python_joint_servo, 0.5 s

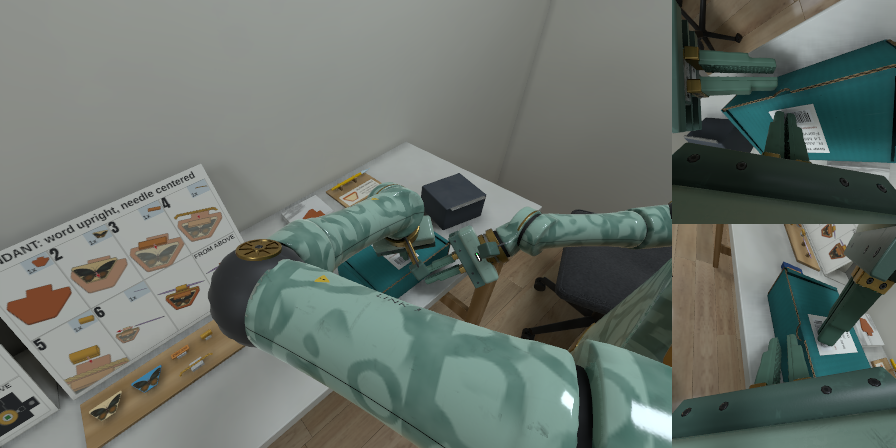R joints 17 27 -51 113 35 -45 143, 411 10 853, 50 69 -52, 75 -5 66, 10. L joints 90 25 -110 100 90 -53 56, 463 19 883, 13 -37 -92, 63 75 -21, 3. Torso joints 350. Base. Camera 160 382 1430, 61 -39 -69, -61 -79 -10
right.servo_j([0.297, 0.475, -0.892, 1.973, 0.613, -0.778, 2.502])
right.gripper.move(0.010)
left.servo_j([1.567, 0.434, -1.928, 1.738, 1.563, -0.929, 0.985])
left.gripper.move(0.003)
torso.move(0.350)
base.move(0.000, 0.000, 0.000)

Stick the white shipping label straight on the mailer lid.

right.servo_j([0.244, 0.474, -0.877, 2.044, 0.576, -0.827, 2.532])
left.servo_j([1.623, 0.455, -1.912, 1.792, 1.624, -0.973, 1.007])
left.gripper.move(0.006)
